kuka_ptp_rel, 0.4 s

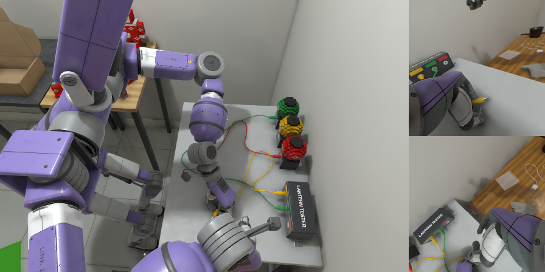R joints 123 71 -77 109 -86 85 -61, 508 -253 201, 9 73 -68, 30 -67 -68, 9, tips 18 29 106, 18 64 107, 7 43 74, -10 40 66. L joints 110 16 -106 108 -144 49 -90, 432 -146 -4, -16 -28 -95, -86 50 0, 2, tips 17 -34 106, 18 -58 108, 6 -43 74, -10 -40 66. Torso joints 344. Base. Camera 430 -422 823, -6 58 -81, 100 8 -2

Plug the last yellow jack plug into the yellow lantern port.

R: GRIP(9.7)
L: PTP_REL {A1 -0.05, A2 0.00, A3 0.00, A4 0.03, A5 -0.08, A6 0.04, A7 0.04}
L: GRIP(0.0)
L: SET_thumb({thumb_x 1.4, thumb_y -12.4, thumb_z -5.0})
L: SET_index({index_x 2.5, index_y 10.2, index_z -4.4})
L: SET_middle({middle_x 0.4, middle_y 0.4, middle_z -4.5})
L: SET_ring({ring_x 0.0, ring_y 0.1, ring_z -3.9})
